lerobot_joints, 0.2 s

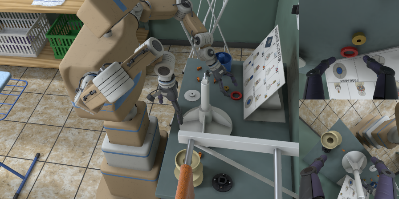R joints 145 28 -112 124 -67 41 50, 299 -199 347, -1 0 -100, -71 70 1, 115, tips 0 -66 146, 0 65 147. L joints 67 45 -98 94 -25 -31 9, 511 241 42, 58 -21 -79, 34 94 0, 71, tips 0 44 146, 0 -43 147. Torso joints 493. Base. Camera 542 -1032 1325, -25 65 -72, 97 23 -13
{"right_j1.pos": 144.6, "right_j2.pos": 28.0, "right_j3.pos": -112.0, "right_j4.pos": 124.0, "right_j5.pos": -66.9, "right_j6.pos": 41.2, "right_j7.pos": 50.0, "right_grip.pos": 91, "right_thumb_x.pos": 0.0, "right_thumb_y.pos": -65.8, "right_thumb_z.pos": 146.1, "right_index_x.pos": 0.0, "right_index_y.pos": 65.5, "right_index_z.pos": 146.8, "left_j1.pos": 66.8, "left_j2.pos": 44.9, "left_j3.pos": -98.4, "left_j4.pos": 94.0, "left_j5.pos": -24.7, "left_j6.pos": -30.6, "left_j7.pos": 8.7, "left_grip.pos": 56, "left_thumb_x.pos": 0.0, "left_thumb_y.pos": 44.4, "left_thumb_z.pos": 146.2, "left_index_x.pos": 0.0, "left_index_y.pos": -43.2, "left_index_z.pos": 146.6, "t1.pos": 492.7, "forward.pos": 0.0, "left.pos": 0.0, "turn_left.pos": 0.0}

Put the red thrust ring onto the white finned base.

{"right_j1.pos": 144.6, "right_j2.pos": 28.0, "right_j3.pos": -112.0, "right_j4.pos": 124.0, "right_j5.pos": -66.9, "right_j6.pos": 41.2, "right_j7.pos": 50.0, "right_grip.pos": 91, "right_thumb_x.pos": 0.0, "right_thumb_y.pos": -66.0, "right_thumb_z.pos": 145.6, "right_index_x.pos": 0.0, "right_index_y.pos": 65.5, "right_index_z.pos": 146.6, "left_j1.pos": 66.5, "left_j2.pos": 44.4, "left_j3.pos": -98.5, "left_j4.pos": 93.0, "left_j5.pos": -24.3, "left_j6.pos": -30.2, "left_j7.pos": 8.4, "left_grip.pos": 56, "left_thumb_x.pos": 0.0, "left_thumb_y.pos": 44.3, "left_thumb_z.pos": 146.2, "left_index_x.pos": 0.0, "left_index_y.pos": -43.8, "left_index_z.pos": 147.1, "t1.pos": 492.7, "forward.pos": 0.0, "left.pos": 0.1, "turn_left.pos": 0.0}
